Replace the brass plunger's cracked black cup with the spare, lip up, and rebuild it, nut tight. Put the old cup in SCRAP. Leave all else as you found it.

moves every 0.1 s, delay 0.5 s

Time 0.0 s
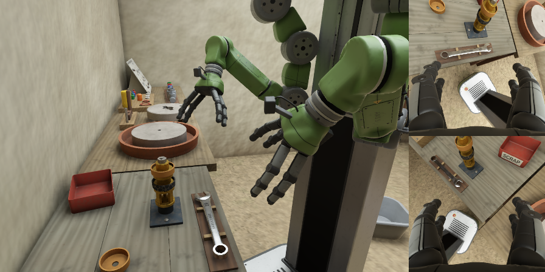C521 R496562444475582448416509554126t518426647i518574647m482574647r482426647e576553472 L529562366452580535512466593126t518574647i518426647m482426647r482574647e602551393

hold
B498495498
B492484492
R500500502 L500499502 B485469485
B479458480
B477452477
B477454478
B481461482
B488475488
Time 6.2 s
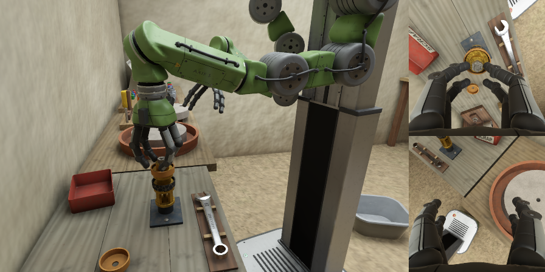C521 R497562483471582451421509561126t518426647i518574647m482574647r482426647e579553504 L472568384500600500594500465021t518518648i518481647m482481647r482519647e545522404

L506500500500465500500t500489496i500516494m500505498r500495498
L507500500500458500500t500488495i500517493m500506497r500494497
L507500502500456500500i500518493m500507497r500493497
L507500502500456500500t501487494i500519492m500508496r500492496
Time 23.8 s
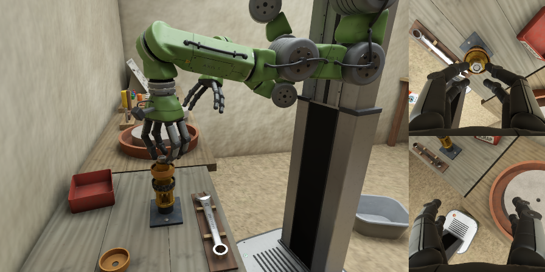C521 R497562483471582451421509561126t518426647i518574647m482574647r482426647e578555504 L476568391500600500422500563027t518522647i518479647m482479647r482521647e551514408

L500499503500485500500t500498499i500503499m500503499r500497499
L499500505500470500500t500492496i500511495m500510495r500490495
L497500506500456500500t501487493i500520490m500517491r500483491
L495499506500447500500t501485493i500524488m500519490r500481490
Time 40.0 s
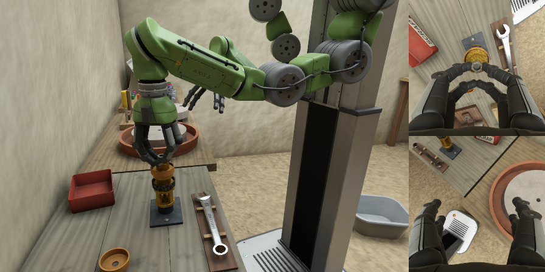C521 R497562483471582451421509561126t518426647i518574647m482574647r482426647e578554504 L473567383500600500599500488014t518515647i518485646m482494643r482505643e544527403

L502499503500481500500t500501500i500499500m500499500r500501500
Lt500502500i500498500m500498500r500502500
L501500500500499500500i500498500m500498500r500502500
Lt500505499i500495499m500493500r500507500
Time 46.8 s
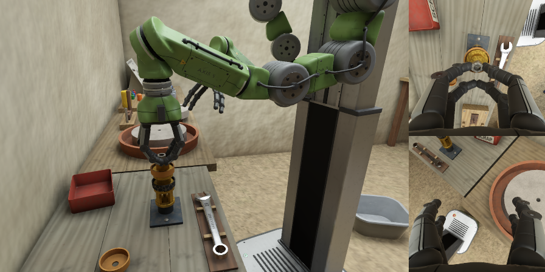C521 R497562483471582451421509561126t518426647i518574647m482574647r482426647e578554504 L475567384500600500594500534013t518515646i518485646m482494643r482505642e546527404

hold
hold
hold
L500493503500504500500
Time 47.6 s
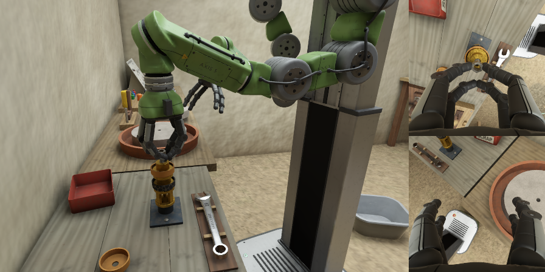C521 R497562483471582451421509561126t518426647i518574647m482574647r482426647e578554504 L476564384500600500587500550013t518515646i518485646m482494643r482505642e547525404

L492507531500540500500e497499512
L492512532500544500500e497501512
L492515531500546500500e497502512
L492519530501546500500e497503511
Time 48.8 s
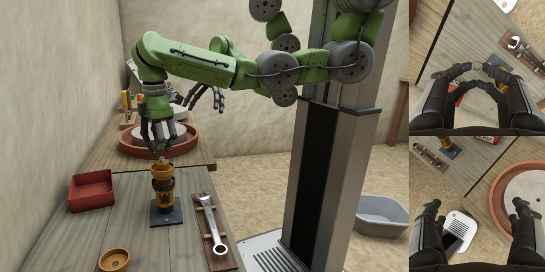C521 R497562483471582451421509561126t518426647i518574647m482574647r482426647e578554504 L468572412500600500570500428013t518515646i518485646m482494643r482505642e544521414

L499531509501539501500
L500530505500530501500
L500528503500520501500t500489496i499517493m500509496r500491496
L501523501500510501500t500496499i500506498m500503499r500497499
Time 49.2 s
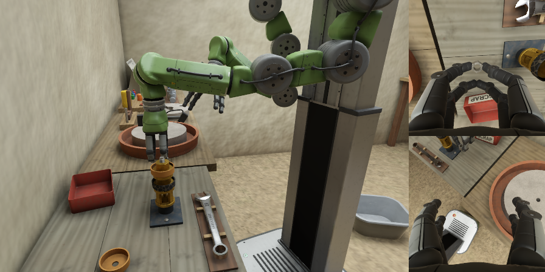C521 R497562483471582451421509561126t518426647i518574647m482574647r482426647e578554504 L465586421501600500501500400013t518515646i518485646m482494643r482505642e542524418

L501515500t500501500i500499500m500499500r500501500
Lm500499500r500501500
L501501500t500502500i500498500m500498500r500502500
Lt500502500i500498500m500498500r500502500
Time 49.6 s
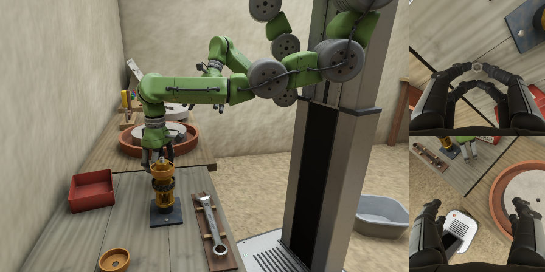C521 R497562483471582451421509561126t518426647i518574647m482574647r482426647e578554504 L464599425500600500452500412013t518515646i518485646m482494643r482505642e540526420

Lt500505500i500495500m500496500r500504500
Li500495500m500497500r500503500
Lt500505500i500495501
Lt500504500i500495501
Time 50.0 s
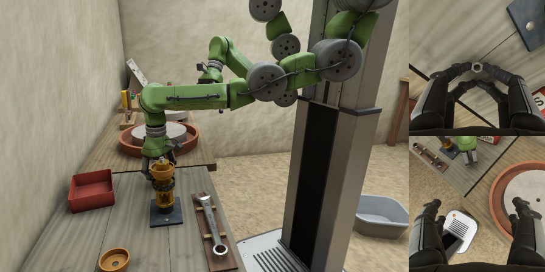C521 R497562483471582451421509561126t518426647i518574647m482574647r482426647e578554504 L464605425500600500448500415017t518516646i518484646m482493643r482507643e540528420

hold
hold
Lt500501501
Lt500502501i500493502m500496501r500504501
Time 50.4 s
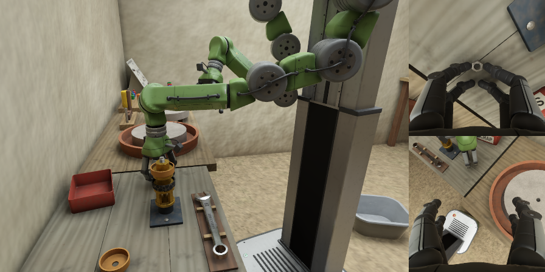C521 R497562483471582451421509561126t518426647i518574647m482574647r482426647e578554504 L464605425500600500448500415022t518519645i518481645m482489643r482510643e540528420

L502495500500501499500t500510501i500486502m500486502r500514502
L502486499500502499500t500518501i500479501m500479503r500521503
L501474498499509499500t500519500i500479499m500476502r500524502
L501465496497518497500i500487500m500479502r500521502
Re500501500 L502461494495527495500t500505500i500495500e492473502
Re499502500 L502461491494534494500m500493500e492472503
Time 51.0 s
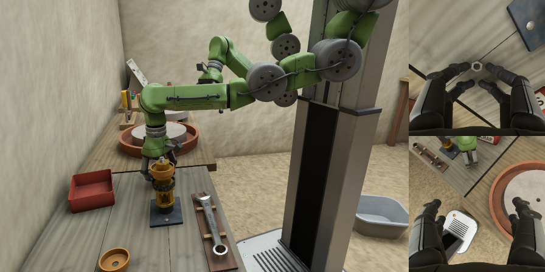C521 R497562483471582451421509561126t518426647i518574647m482574647r482426647e578554504 L464605425500600500448500415027t518522646i518480645m482489643r482511643e540528420

L503463488492537494500r500503500e496481503
L503465485491537495500e501489503
Re500500500 L505467482491538496500m500499500e508490501
L506468479491538498500
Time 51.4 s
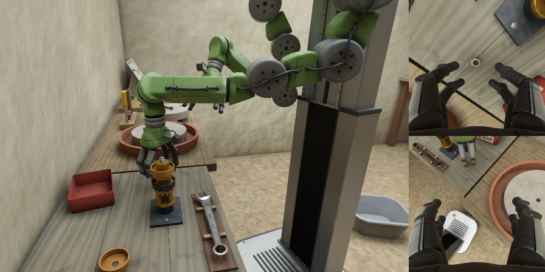C521 R497562483471582451421509561126t518426647i518574647m482574647r482426647e578554504 L464596424502600498436500423068t518542646i518458646m482465646r482535646e540525420

L507471477490537499500
L507472474490537500500
L507476472490538501500e529504493
L507478470491538503500e531516491
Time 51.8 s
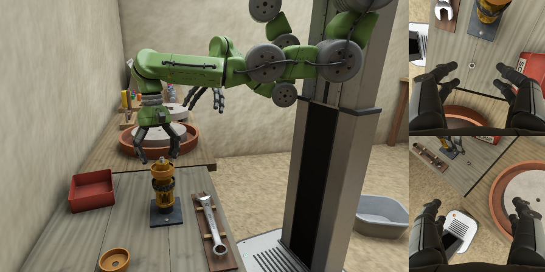C521 R497562483471582451421509561126t518426647i518574647m482574647r482426647e578554504 L465580419505599485407499463070t518543647i518457647m482458647r482542647e539517421

Re500499500 L508482468491537504500e533528490
Re502496500 L509487465492537505500e533531488
Re502495500 L509498466493535506500e533530488
L508510468494531506500e531524490
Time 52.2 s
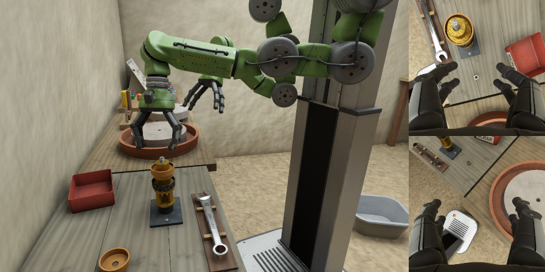C521 R497562483471582451421509561126t518426647i518574647m482574647r482426647e578554504 L467569411496596473401499510070t518543647i518457647m482457647r482543647e547513420

Re500500500 L506520477496523504500e525519494
L504527489498515503500t500499500i500501500m500501500r500499500
L502526497499507502500t500493500i500507500m500507500r500494500
L501518500t500488500i500512500m500512500r500488500
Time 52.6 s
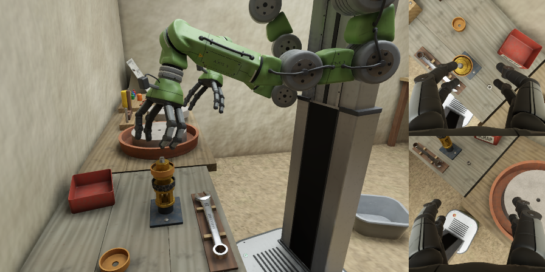C521 R497562483471582451421509561126t518426647i518574647m482574647r482426647e578554504 L469561398476592469420499560070t518543647i518457647m482457647r482543647e561523416

L500509501t500488500i500512500m500512500r500488500
L501503501t500488500i500512500m500512500r500492500
L501501500t500489500i500512500m500499500r500502500
Lt500499499i500503499m500506499r500494499
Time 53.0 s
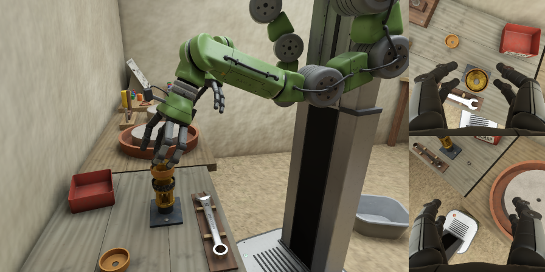C521 R497562483471582451421509561126t518426647i518574647m482574647r482426647e578554504 L471567387457587477452500588070t518543647i518457647m482457647r482543647e571531413

Lt500498498i500506497m500511497r500487497
Lt500496497i500510496m500518496r500480496
Lt500493498m500518496r500480496
Lr500481496
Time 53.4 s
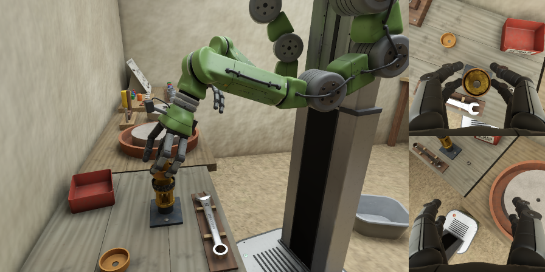C521 R497562483471582451421509561126t518426647i518574647m482574647r482426647e578554504 L471572387456587477454500589048t518531647i518468647m482465647r482535647e573533413

hold
Li500501500
hold
hold
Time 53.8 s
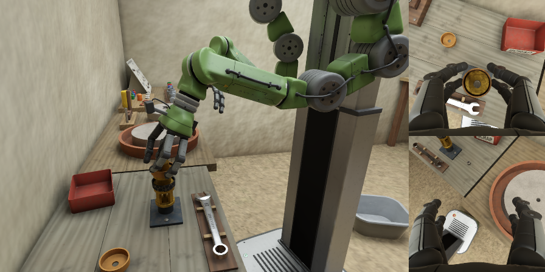C521 R497562483471582451421509561126t518426647i518574647m482574647r482426647e578554504 L471573386456587477453500589031t518524645i518478645m482466647r482535647e573534413

hold
L501498500
L501491500
L501481500
L501471501
L501466500
L501464498
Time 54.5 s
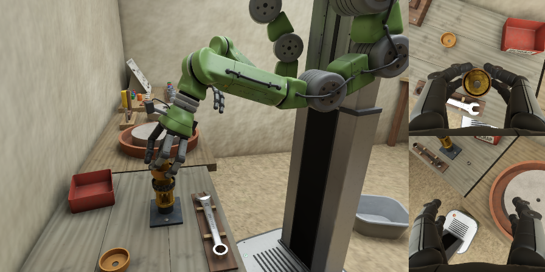C521 R497562483471582451421509561126t518426647i518574647m482574647r482426647e578554504 L471573386456587477453500588019t518519644i518485643m482466647r482534647e573534413

L502466494500499500500
Re500499500 L504479486500498500500e493497496
L506496476500496500500e496503494
Re500499500 L507515467500495499500e500508493
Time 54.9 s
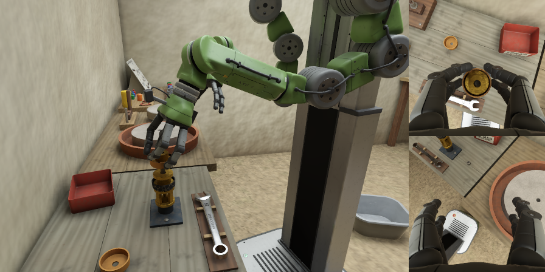C521 R497562483471582451421509561126t518426647i518574647m482574647r482426647e578554504 L471565386456587477453500589019t518519644i518485643m482466647r482534647e572532413

L507528463500494500500
L508537464500493500500
L508540466500492500500
L507543470499492500500
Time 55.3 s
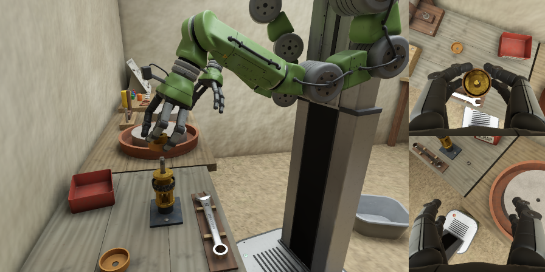C521 R497562483471582451421509561126t518426647i518574647m482574647r482426647e578554504 L472554382456587476452500588019t518519644i518485643m482466647r482534647e569528412

L506545473499493500500
L506547477499493500500
L505547480500493501500
L504544486500494501500
